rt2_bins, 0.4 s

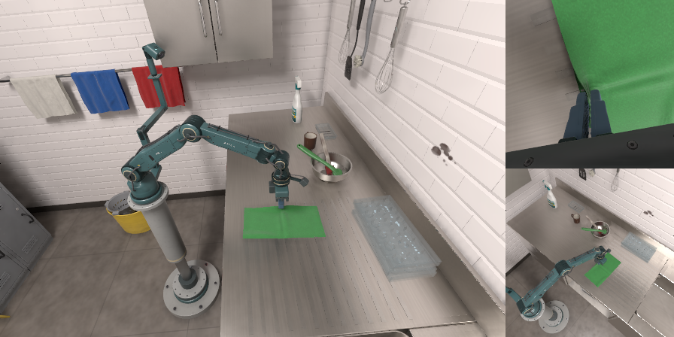R 582 -157 937, 0 0 -100, -8 -100 0, 5. Camera 478 -807 1647, 1 78 -62, 100 -6 -7

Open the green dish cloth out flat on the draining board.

0 127 132 123 128 128 128 209
